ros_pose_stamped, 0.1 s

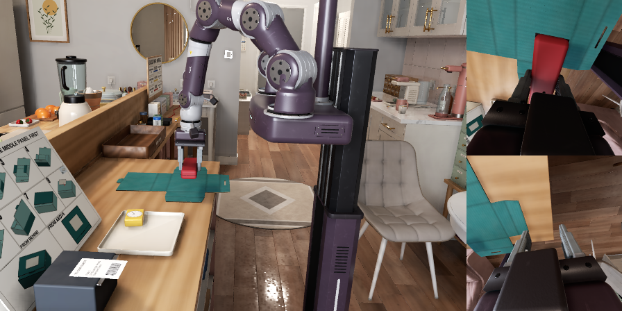R 365 -363 130, 0 0 -100, 3 -100 0, 60. L 341 -31 92, 1 1 -100, -100 -3 -1, 49. Base. Camera 216 1204 498, -1 -96 -28, -100 0 4
right_pose: {position: {x: 0.3648, y: -0.3628, z: 0.1298}, orientation: {x: -1.000, y: -0.017, z: 0.000, w: 0.001}}
right_gripper: {position: 0.0600}
left_pose: {position: {x: 0.3405, y: -0.0314, z: 0.0919}, orientation: {x: -0.717, y: 0.697, z: 0.001, w: 0.007}}
left_gripper: {position: 0.0493}
base: {forward: 0.0000, left: 0.0000, turn_left: 0.000}

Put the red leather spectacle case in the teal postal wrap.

right_pose: {position: {x: 0.3648, y: -0.3627, z: 0.1297}, orientation: {x: -1.000, y: -0.016, z: 0.000, w: 0.001}}
left_pose: {position: {x: 0.3299, y: -0.0829, z: 0.0891}, orientation: {x: -0.716, y: 0.698, z: -0.002, w: 0.002}}
left_gripper: {position: 0.0410}
base: {forward: 0.0002, left: -0.0002, turn_left: 0.000}
